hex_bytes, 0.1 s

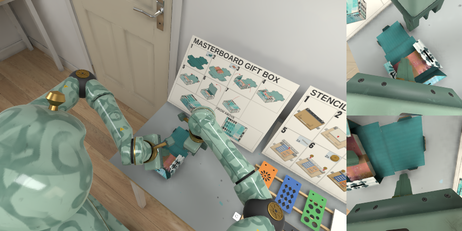R 124 731 358, 3 100 3, 59 -4 80, 0. L 14 716 335, 46 81 36, 14 34 -93, 0. Base. Camera 748, 5 82 58, 100 -6 0

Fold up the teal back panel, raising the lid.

80080381C800800800FFF800800800800800800FFF800800800
